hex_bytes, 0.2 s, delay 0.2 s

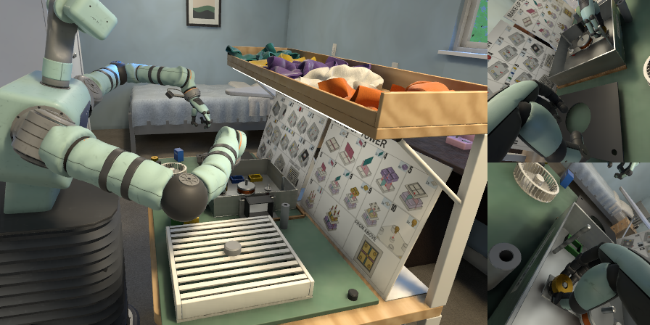R -44 470 961, 1 100 -2, -9 2 100, 19, tips 12 24 104, 17 57 105, 3 55 106. L -146 375 1271, 1 100 0, -82 0 57, 19, tips 14 -17 90, 14 -61 92, 5 -36 62. Base. Camera 521, 2 37 93, 100 -4 0

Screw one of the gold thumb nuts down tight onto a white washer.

80780780080580CD5DF2A800800800800800800800800800800800800800800800C27800800800800800800800800800800800800
